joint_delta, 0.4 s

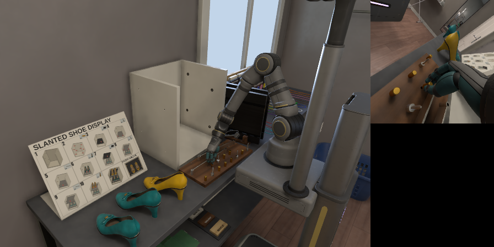R joints 20 28 21 133 55 35 -140, 338 110 50, 0 0 -100, 1 100 0, 5, tips 13 30 104, 20 47 105, 6 48 106. Torso joints 574. Base. Camera -232 986 773, 58 -68 -45, -76 -65 2

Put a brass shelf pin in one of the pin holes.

R499517479411484614636495t500508497i499496498m500495498 B500500500
